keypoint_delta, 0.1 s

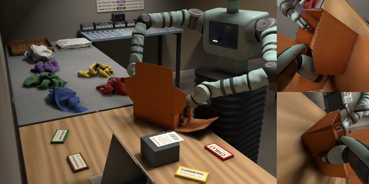R 16 655 1473, -23 90 -36, 76 -7 -65, 4, tips 13 45 102, 17 62 105, 3 62 105. L 172 671 1302, -25 94 -24, 75 3 -66, 0, tips 12 -21 104, 17 -31 101, 4 -31 100. Base. Camera 686, -1 37 93, 100 2 0

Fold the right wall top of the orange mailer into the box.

R502503498508500492502499498t505532479i500489497m500491497 L500504499499501503499501503t504473490i497515489m501510491 B500500500
